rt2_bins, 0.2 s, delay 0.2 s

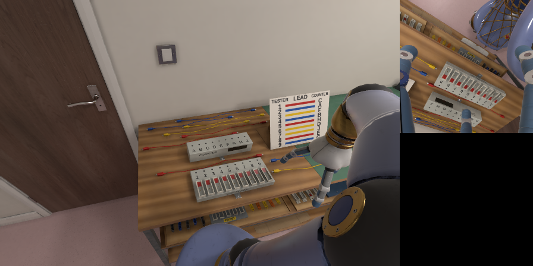R 213 -255 1060, 0 0 -100, 0 100 0, 142, tips 0 -82 147, 71 41 147, -71 41 147. Base. Head -15 44. Camera 21 130 1509, 69 -19 -69, -26 -97 0

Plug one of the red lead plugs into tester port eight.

0 128 128 128 128 128 128 0 128 128 128 128 128 128 128 128 128 134 133 126 128 128
